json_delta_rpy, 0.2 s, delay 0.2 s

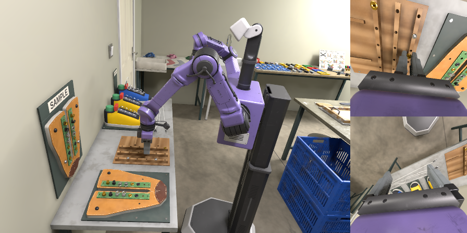R 326 -225 318, 0 0 -100, 0 100 0, 94. L 445 270 63, 1 0 -100, -28 96 0, 13. Base. Camera 141 1113 707, 19 -87 -45, -97 -25 8

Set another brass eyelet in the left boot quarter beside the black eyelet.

{"left": {"position": {"x": -14.8, "y": 46.7, "z": 0.1}, "grip": 0.00}}
